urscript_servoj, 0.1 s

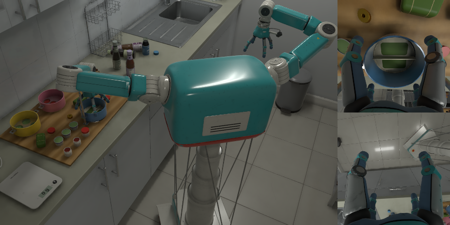R joints 81 88 -56 120 111 -100 -37, 361 -344 300, 0 -1 -100, 0 100 -1, 126, tips 0 -73 123, 72 0 123, 0 72 123, -72 0 123. L joints 28 104 -52 112 -85 62 28, 321 534 81, 1 1 -100, 99 16 1, 126, tips 0 81 118, 80 0 119, 0 -80 119, -80 0 119. Torso joints 521. Base. Camera -1024 445 1167, 74 -17 -66, -21 -98 2
servoj([1.4151, 1.5351, -0.9827, 2.0861, 1.9346, -1.7398, -0.6442]) # right
rq_move(0) # right
set_thumb([0.000, -0.073, 0.123]) # right
set_index([0.072, 0.000, 0.123]) # right
set_middle([0.000, 0.072, 0.123]) # right
set_ring([-0.072, 0.000, 0.123]) # right
servoj([0.4888, 1.8146, -0.9012, 1.9464, -1.4906, 1.0813, 0.4939]) # left
rq_move(0) # left
set_thumb([0.000, 0.081, 0.118]) # left
set_index([0.080, 0.000, 0.119]) # left
set_middle([0.000, -0.080, 0.119]) # left
set_ring([-0.080, 0.000, 0.119]) # left
set_torso([0.521])
set_base([0.000, 0.000, 0.0000])

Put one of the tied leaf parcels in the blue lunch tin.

servoj([0.5148, 1.8883, -0.8680, 1.9642, -1.4080, 1.1221, 0.4556]) # left
set_middle([0.000, -0.081, 0.119]) # left
set_base([0.000, 0.000, -0.0001])
